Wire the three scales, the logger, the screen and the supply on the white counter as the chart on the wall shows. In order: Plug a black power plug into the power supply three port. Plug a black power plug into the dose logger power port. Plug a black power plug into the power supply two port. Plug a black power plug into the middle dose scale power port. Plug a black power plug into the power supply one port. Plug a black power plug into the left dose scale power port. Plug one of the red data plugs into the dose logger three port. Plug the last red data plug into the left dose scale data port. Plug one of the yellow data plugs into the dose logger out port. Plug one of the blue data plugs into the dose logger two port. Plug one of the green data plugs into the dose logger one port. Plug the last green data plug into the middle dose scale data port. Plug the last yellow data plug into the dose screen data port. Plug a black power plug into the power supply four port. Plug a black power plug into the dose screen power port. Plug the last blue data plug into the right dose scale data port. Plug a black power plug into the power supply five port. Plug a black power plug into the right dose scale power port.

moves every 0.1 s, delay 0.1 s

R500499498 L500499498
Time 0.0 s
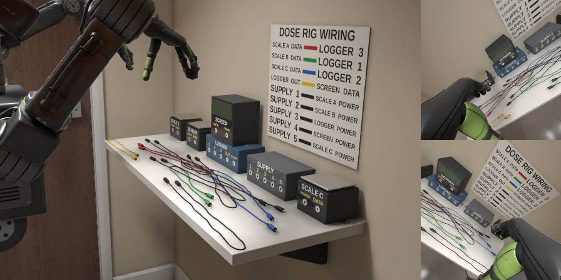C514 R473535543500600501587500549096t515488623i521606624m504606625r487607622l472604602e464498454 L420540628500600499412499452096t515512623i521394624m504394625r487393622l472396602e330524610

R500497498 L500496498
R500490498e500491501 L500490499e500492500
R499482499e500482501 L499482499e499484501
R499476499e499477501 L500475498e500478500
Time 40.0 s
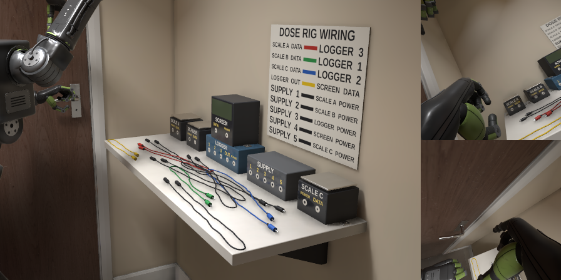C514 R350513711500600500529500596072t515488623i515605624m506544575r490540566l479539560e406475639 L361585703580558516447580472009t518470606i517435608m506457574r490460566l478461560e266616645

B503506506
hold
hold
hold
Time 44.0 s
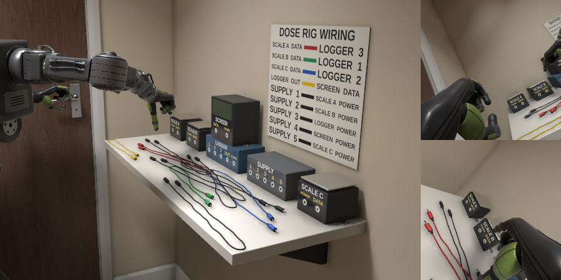C514 R456591663518596523539472588072t515488623i515605624m506544575r490540566l479539560e433536557 L358585704579558518447580471009t518470606i517435608m506457574r490460566l478461560e262616647

R499514468499522522500e487490487
R498510474500519517500
R498506481500515513500
R498504488500510508500
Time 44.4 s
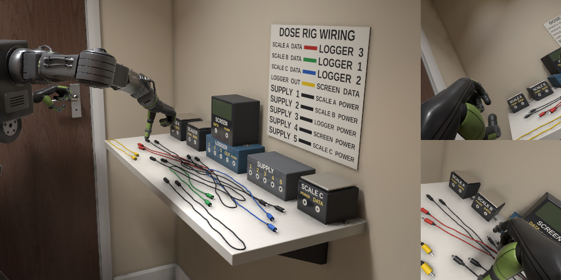C514 R455598649494598520571490569072t515488623i515605624m506544575r490540566l479539560e426533550 L358585704579558518447580471009t518470606i517435608m506457574r490460566l478461560e262616647

R499502493499505504500
hold
R499499501500500500500
R499499501
hold
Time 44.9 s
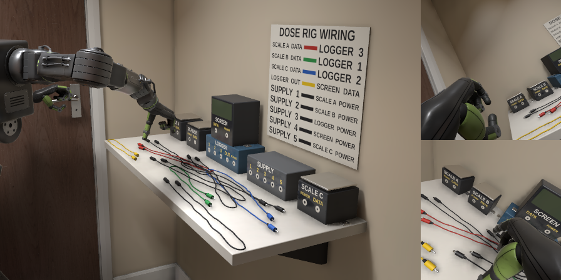C514 R455599646489597521576495564072t515488623i515605624m506544575r490540566l479539560e425532548 L358585704579558518447580471009t518470606i517435608m506457574r490460566l478461560e262616647

hold
hold
R498498501
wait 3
R503509502t500502501i500496501
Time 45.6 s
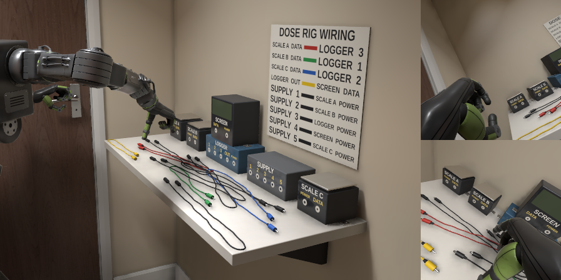C514 R454598647490597521576495564072t515488623i515605624m506544575r490540566l479539560e425532548 L358585704579558518447580471009t518470606i517435608m506457574r490460566l478461560e262616647

R508520505t500512502i500483499
R511529507i500483498
R512534507t500513501i500486493
R508531505500500500500i501487484
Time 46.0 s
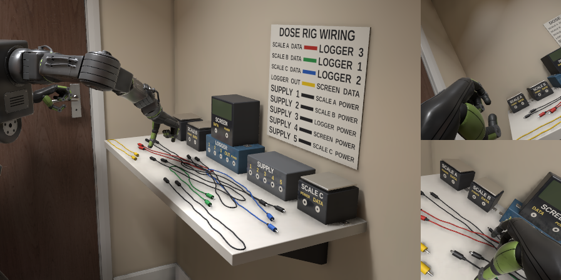C514 R458608649489597521576495565054t515497625i515588623m506544575r490540566l479539560e428534552 L358585704579559518447580471009t518470606i517435608m506457574r490460566l478461560e262616647

R503523502i501489486
R500511501t500501497i501490490
R499502500t500505493i501491497
Rt500510486i501489500
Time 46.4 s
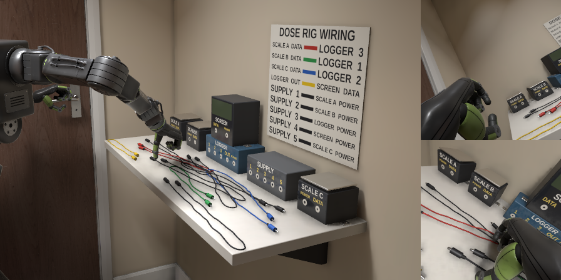C514 R460617650489597521576495565040t515504624i516575608m506544575r490540566l479539560e432538556 L358585705579559518447580471009t518470606i517435608m506457574r490460566l478461560e262616647

Rt501511483i501495500
Rt501510487i501495500
Rt501509494
Rt501510498
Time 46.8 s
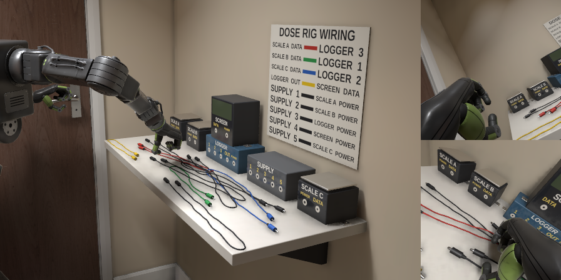C514 R460617650489597521576495565023t516517607i518566608m506544575r490540566l479539560e432538556 L358585704579559518447580471009t518470606i517435608m506457574r490460566l478461560e262616647

Rt500506499i500498499m500500499
Rt500507498i501491496m500500497r500501498l500500498
Rt500502500i499500500m501500500r500501500l501500500
Rt501503500i500501501m500500501
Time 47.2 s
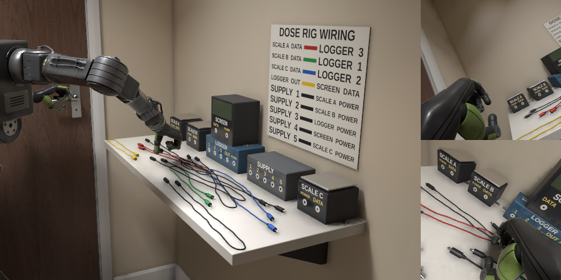C514 R460617650489597521576495565010t517527605i518561606m506543573r490540565l479539559e432538556 L358585704579558518447580471009t518470606i517435608m506457574r490460566l478461560e262616647

R498504502i500502501l500500501
R496512506t501509497i502491496m500500498r500500498l500500498
R495518508t500501501i500501501m500501500r500499500l499500500
R496520506t500500501m500500501
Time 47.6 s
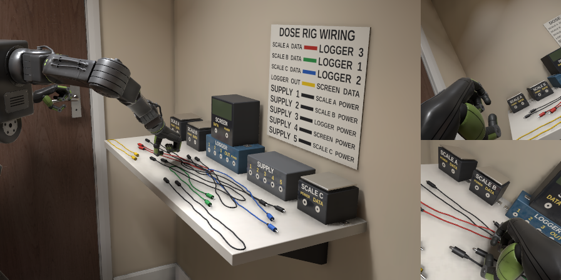C514 R459621651489597521576495565004t518532605i519559605m506543573r490541565l479539559e433539558 L358585704579558518447580471009t518470606i517435608m506457574r490460566l478461560e262616647

R498517503m500500501l500500501
R499512501
R498506500
hold
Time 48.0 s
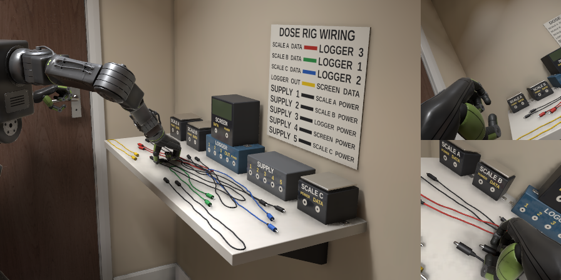C514 R459627652489597521576495565009t518530606i518564608m506544574r491540566l478539559e435543561 L358585705579559518447580471009t518470606i517435608m506457574r490460566l478461560e262616647

hold
Rt500498501
hold
Rt500504501i500495500
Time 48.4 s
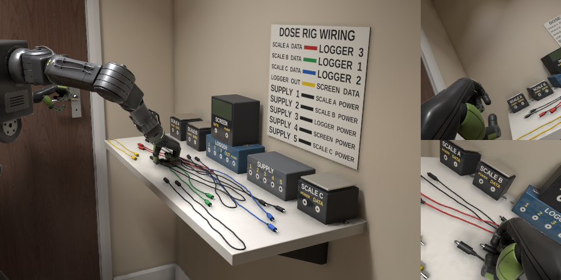C514 R459627652489597521576495565008t518531605i518564608m506544574r491540566l479539559e435543561 L358585704579558518447580471009t518470606i517435608m506457574r490460566l478461560e262616647

R499498500t500504501
R499497500i500494500
R500498500i501494499
Rt500502500i501494500
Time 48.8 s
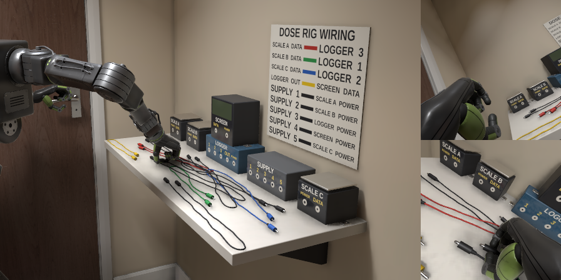C514 R458627652489597521576495565003t518534606i518559608m506543574r491540566l479539559e435543561 L358585704579559518447580471009t518470606i517435608m506457574r490460566l478461560e262616647

Rt500498500i500499500
Rt501510495i502490494m500500499r500501498l500500499
R499499500t502520488i504481486m500500497r500500497l501500497
Rt503526483i505477482
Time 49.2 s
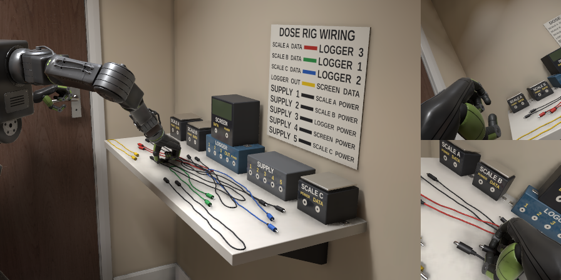C514 R459627652489597521576495565000t518534606i519556608m506543573r490540565l478539559e435543561 L358585705579558518447580471009t518470606i517435608m506457574r490460566l478461560e262616647

Ri505477482m500500497r500500497
Ri505476481m500500497r500500497l501500497
Rm500500497
Rt503525482i506475480m500500497r500500497
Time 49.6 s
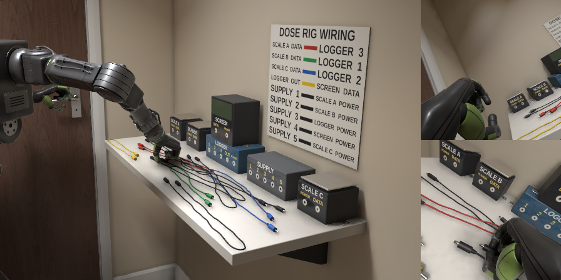C514 R459627652489597521576495565000t518536606i519556609m507544569r491540561l479539555e435543561 L358585704579558518447580471009t518470606i517435608m506457574r490460566l478461560e262616647

R500487499500501500500m500500497r499500497l500500498
R501471498500502500500
R508463486499509499500t503526481m500500497r499501498l500501498e485492481
R520463470499518498500
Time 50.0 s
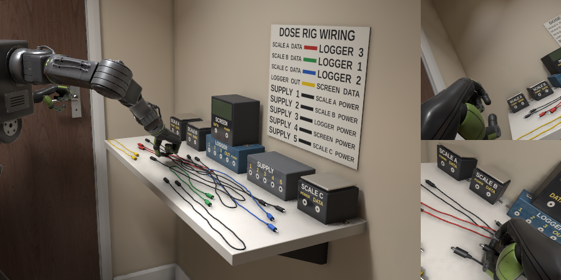C514 R460619651490597521578495562000t518536606i519556609m507544566r490540559l479539553e434540559 L358585705579559518447580471009t518470606i517435608m506457574r490460566l478461560e262616647

R528472457499525498500
R532484450499529497500m500501498r500501499l500501499
R534491448499533496500
R533495447498535497500e484514488
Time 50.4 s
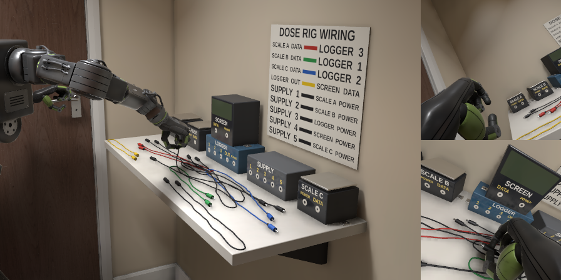C514 R473609632502598521596492527000t518536606i518556609m507544563r490541557l479541552e424540547 L358585704579558518447580471009t518470606i517435608m506457574r490460566l478461560e262616647

R532497447498537497500r500501499l500501499e490513493
R532499447498539496500e497513499
R532500448498538496500
R533501448498538496500r500502499
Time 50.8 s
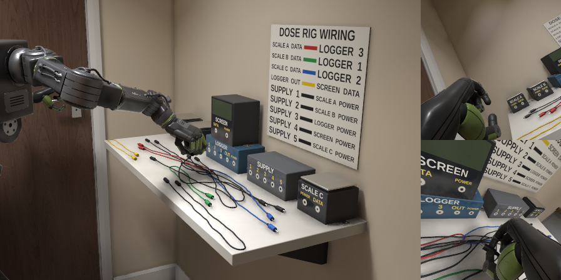C514 R489608608517598514595487472000t518536606i518556609m507545563r490542556l478542551e419545543 L358585704579558518447580471009t518470606i517435608m506457574r490460566l478461560e262616647

R535503450498536496500
R538505451498534496500
R540508454498531497500
R542510458498527497500e525507526
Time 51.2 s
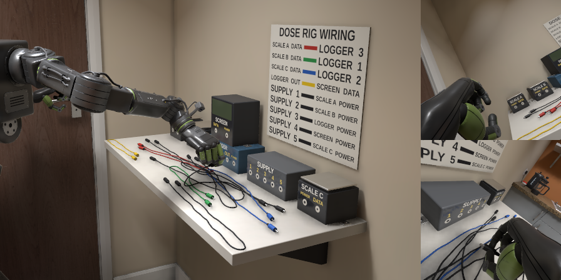C514 R505610585526597501567482428000t518536606i518556609m507545563r490543556l478542551e423548548 L358585704579558518447580471009t518470606i517435608m506457574r490460566l478461560e262616647

R539513471498519498500
R531515489498511499500
R519510499499505499500
R508502502
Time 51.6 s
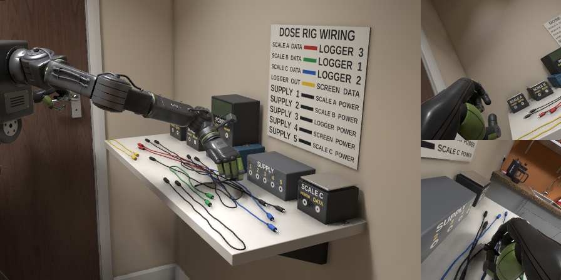C514 R521617575527596492547480414000t518536606i518556609m507545563r490543556l478542551e433550559 L358585704579558518447580471009t518470606i517435608m506457574r490460566l478461560e262617647

hold
hold
hold
hold
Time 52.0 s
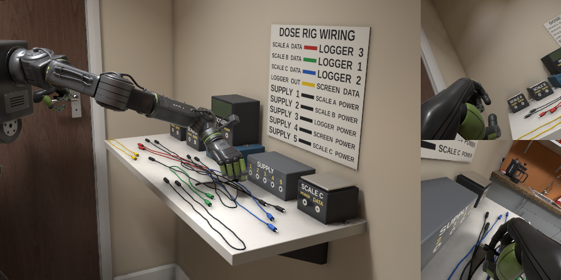C514 R521617575527596492546480414000t518536606i518556609m507545563r490543556l478542551e435550562 L358585704579558518447580471009t518470606i517435608m506457574r490460566l478461560e262617647

hold
hold
hold
hold
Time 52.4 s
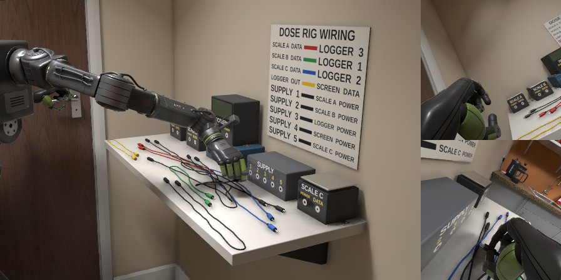C514 R522617575527596492547480414000t518536606i518556609m507545563r490543556l478542551e435550562 L358585704579559518447580471009t518470606i517435608m506457574r490460566l478461560e262617647

hold
hold
hold
hold
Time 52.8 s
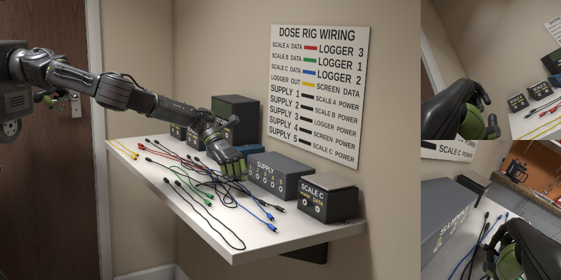C514 R522617575527596492547480414000t518536606i518556609m507545563r490543556l478542551e435550562 L358585704579558518447580471009t518470606i517435608m506457574r490460566l478461560e262617647

hold
hold
hold
hold
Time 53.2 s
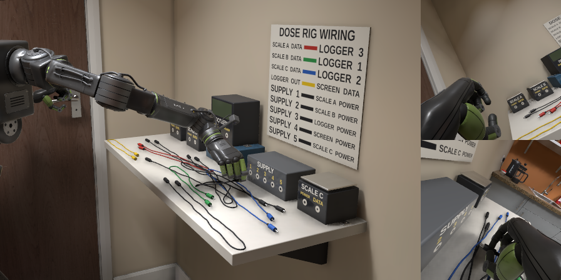C514 R522617575527596492547480414000t518536606i518556609m507545563r490543556l478542551e435550562 L358585704579558518447580471009t518470606i517435608m506457574r490460566l478461560e262617647

hold
hold
R508500503500499499500
R518501506
R522501508500498500500
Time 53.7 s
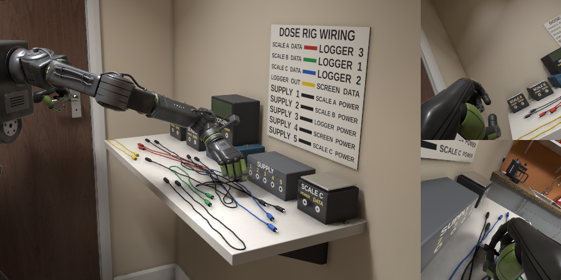C514 R523617576528596492547479414000t518536606i518556609m507545563r490543556l478542551e436549563 L358585704579558518447580471009t518470606i517435608m506457574r490460566l478461560e262617647

R521501508
R517502507e516488529
R513502506e516484531
R508501504e512486526
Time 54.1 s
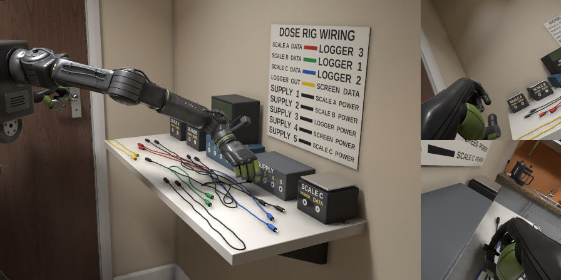C514 R532619579528596493549480415000t518536606i518556609m507545563r490543556l478542551e442546574 L358585704579559518447580471009t518470606i517435608m506457574r490460566l478461560e262617647

R505500503
R505499503
R505498503
hold
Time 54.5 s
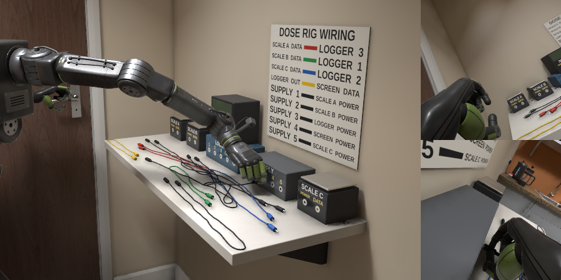C514 R536620581528596493549480415000t518536606i518556609m507545563r490543556l478542551e446542584 L358585705579559518447580471009t518470606i517435608m506457574r490460566l478461560e262616647

R500497501500500499500
hold
hold
hold
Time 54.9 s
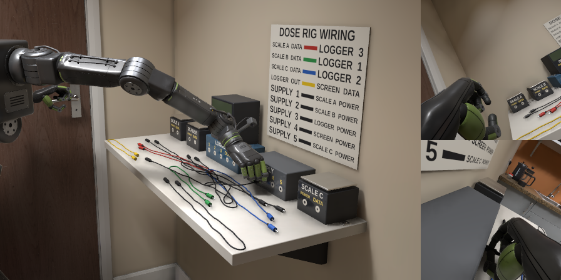C514 R537620581528596493549479415000t517536606i518556609m507545563r490543556l478542551e447541586 L358585704579558518447580471009t518470606i517435608m506457574r490460566l478461560e262616647

hold
hold
R501498501
R502498502
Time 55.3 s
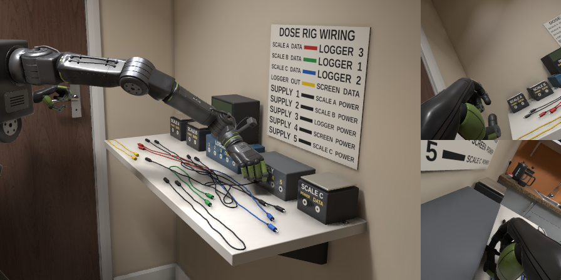C514 R537620581528596493549479415000t517536606i518556609m507545563r490543556l478542551e447541586 L358585704579558518447580471009t518470606i517435608m506457574r490460566l478461560e262616647

hold
hold
hold
R501498502
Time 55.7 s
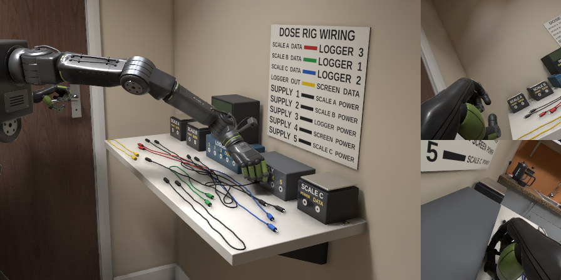C514 R537620581528596493549479415000t516536606i518556609m507545563r490543556l478542551e447541587 L358585704579558518447580471009t518470606i517435608m506457574r490460566l478461560e262616647

R501498503500501500500
R502498504500504499500
R503498505500507498500
R505497507501509498500
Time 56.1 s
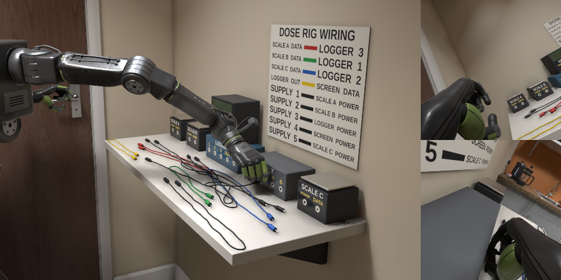C514 R537620582529595492546479414000t515536606i518556609m507545563r490543556l478542551e448541590 L358585704579558518447580471009t518470606i517435608m506457574r490460566l478461560e262616647

R506497509501510498500e502511527
R507497509501509498500e502516526
R507498510501507498500e500517523
R506498510501504499500
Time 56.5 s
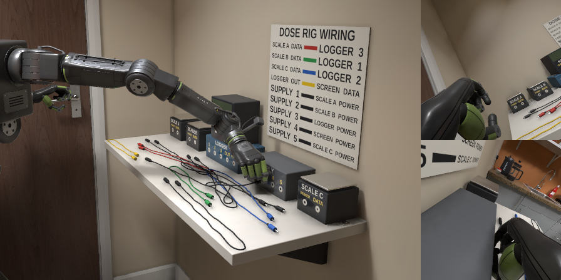C514 R539620582530595489533479408000t510538606i518555609m507545563r490543556l478542551e449545599 L358585704579558518447580471009t518470606i517435608m506457574r490460566l478461560e262616647

R504498509501500500500
R501498506500494501500
R499498504500489502500t513523484
R499498505500491502500
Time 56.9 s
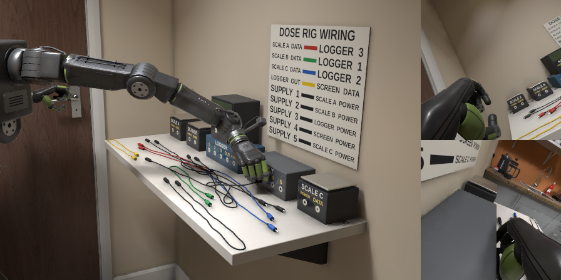C514 R539620582530595489532479408000t507539605i519555609m507545563r490543556l478542551e449546600 L358584704579558518447580471009t518470606i517435608m506457574r490460566l478461560e262616647

hold
hold
hold
R499499507
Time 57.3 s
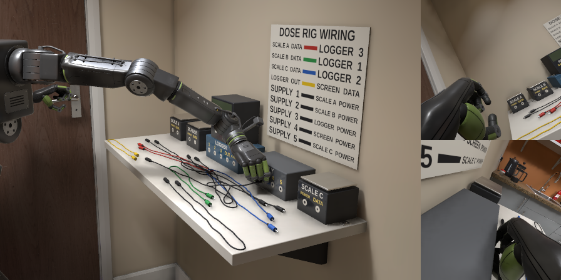C514 R539620582529595490539479410000t508538605i519555609m507545563r490543556l478542551e449543596 L358584704579558518447580471009t518470606i517435608m506457574r490460566l478461560e262616647

R496499505
R492499503
R486499499
R480499495
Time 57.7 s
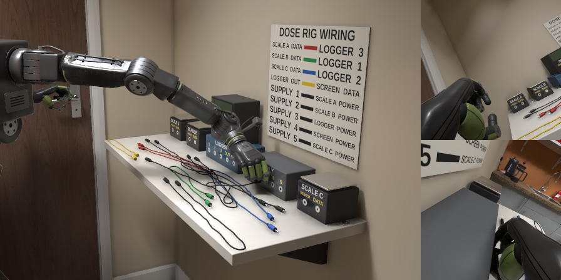C514 R538620582529595491539479410000t510538606i519555609m507545563r490543556l478542551e448542593 L358585704579559518447580471009t518470606i517435608m506457574r490460566l478461560e262616647

R476498491e492493469 Le502500500
R475497488
R479496488
R486498493
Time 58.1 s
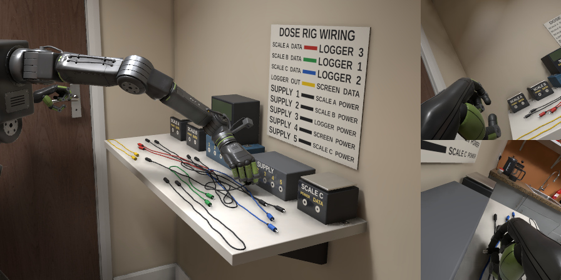C514 R529621579529595490539479411000t508538605i519554609m507545563r490543556l478542551e445539580 L358585705579559518447580471009t518470606i517435608m506457574r490460566l478461560e262616647

R493499497
R497499500
hold
hold
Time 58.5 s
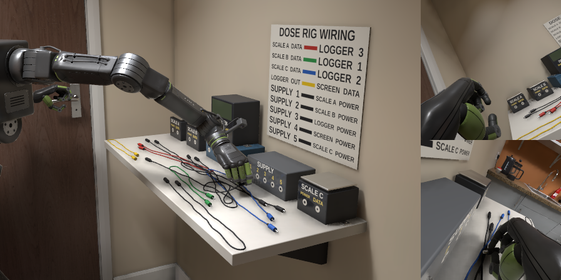C514 R526620576529595491539479410000t508538605i519554609m507545563r490543556l478542551e443538575 L358585704579559518447580471009t518470606i517435608m506457574r490460566l478461560e262616647

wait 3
R499498500
hold
hold
R490496497503492502500
R481495495507483504500
R476499493509478505500
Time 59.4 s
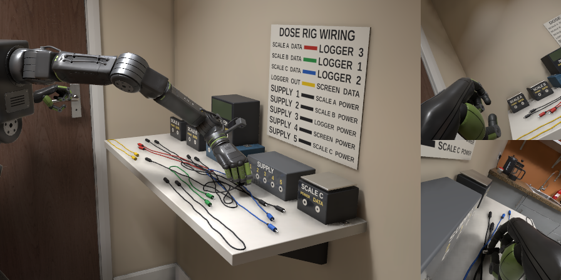C514 R525620576528596494544481412000t508538605i519554609m507545563r490543556l478542551e442537572 L358585705579559518447580471009t518470606i517435608m506457574r490460566l478461560e262616647

R477507494509478506500
R485514497506486504500
R495516500
R499511502500499500500
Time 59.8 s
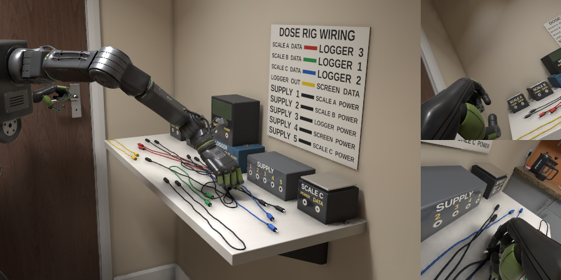C514 R516623574520597511568494426000t508538605i519554609m507545563r490543556l478542551e434533559 L358584704579558518447580471009t518470606i517435608m506457574r490460566l478461560e262616647

Rt513525483i506475479
hold
hold
hold
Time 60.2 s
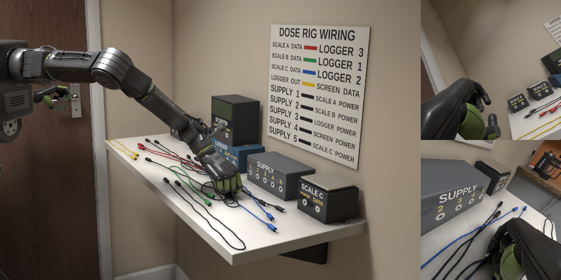C514 R516626575520597512568495427000t504540603i520550607m507545563r490543556l478542551e435534560 L358585705579558518447580471009t518470606i517435608m506457574r490460566l478461560e262616647

Rt519523486i504485485
Rt516521487i502492491
Rt507505497i499505505m500500502r500499502l500499501
Rt505491505i496521513m500499505r500497505l500499503
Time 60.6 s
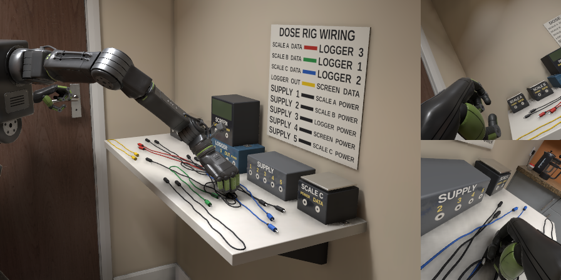C514 R516626574520597512568495427000t511552599i523532592m507545563r490543556l478542551e435534560 L358585704579558518447580471009t518470606i517435608m506457574r490460566l478461560e262616647

Rt506479507i495530514m500499509r500499507l501498505
Rt505479507i495527513m500499506r500499505
Rt503484504i496521508l500499503
Rt505491502i498509503m500500502r500500502
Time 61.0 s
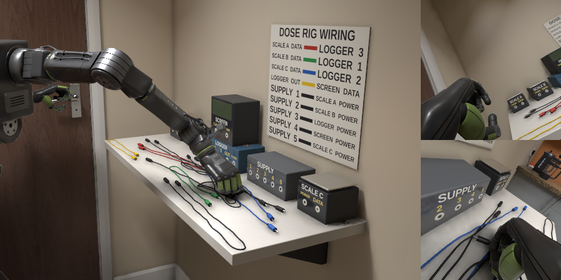C514 R516626574520597512568494427000t513537605i519555605m507543570r490541562l479540555e435534560 L358585704579558518447580471009t518470606i517435608m506457574r490460566l478461560e262616647

Rt504495501i499506502l500500502
Rt505496500i499504501m500500502r500500502
Rt503497500i499504501m500500502r500500502l501500502
hold
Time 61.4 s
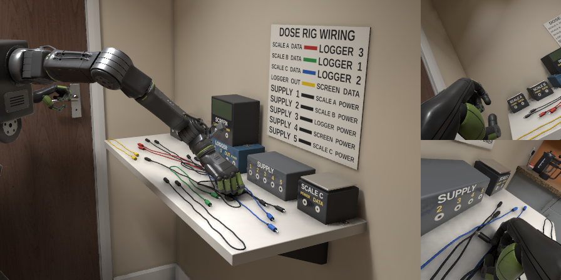C514 R516626574520597512568494427010t518529606i518564607m507543572r490541564l478539557e434533560 L358585704579558518447580471009t518470606i517435608m506457574r490460566l478461560e262616647

Rr500499501l500500502
R500497501t500500501r500499501
R500489501i500501501e495500494
R498481500t498502500i500500501
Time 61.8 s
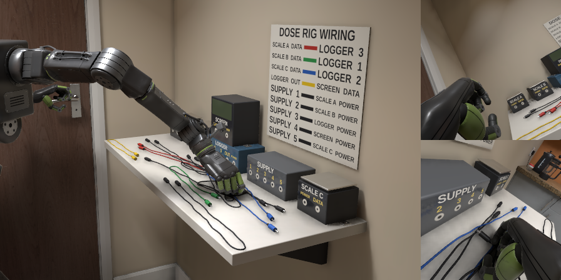C514 R516626574520597512568494427013t520527606i517566608m507543574r490540566l478539559e434533560 L358585704579558518447580471009t518470606i517435608m506457574r490460566l478461560e262616647

R492477495i500498500
R488478491
R491486493
hold
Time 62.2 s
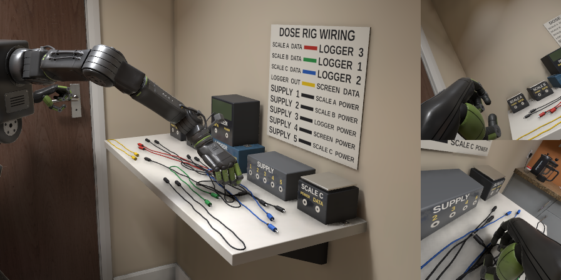C514 R514617572520597511568494427011t518529606i517566608m507543574r490540566l478539560e429530554 L358585704579558518447580471009t518470606i517435608m506457574r490460566l478461560e262616647

hold
hold
hold
hold
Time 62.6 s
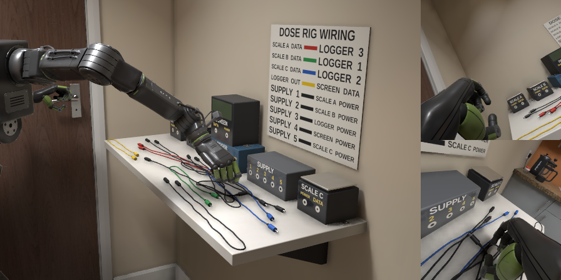C514 R513616571520597512568494427010t518529606i517565608m507543574r490540566l478539560e429530553 L358585704579559518447580471009t518470606i517435608m506457574r490460566l478461560e262616647

R499499501
hold
hold
R501497501500502500500
